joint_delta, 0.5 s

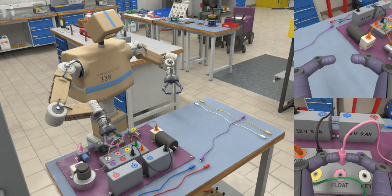R joints 62 50 -96 131 -54 -98 -115, 426 -309 97, 87 -23 -43, -25 -97 0, 7, tips 0 -13 129, 0 11 130. L joints 26 53 -15 132 -59 -19 173, 425 185 198, 60 -63 -49, -72 -69 0, 26, tips 0 22 130, 0 -21 130. Torso joints 495. Base. Camera 1268 -1038 906, -59 68 -44, 77 64 -4

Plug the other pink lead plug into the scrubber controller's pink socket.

R492490497490504483501493t500509495i500482487 L500500500500500500500501i500499500 B500500500
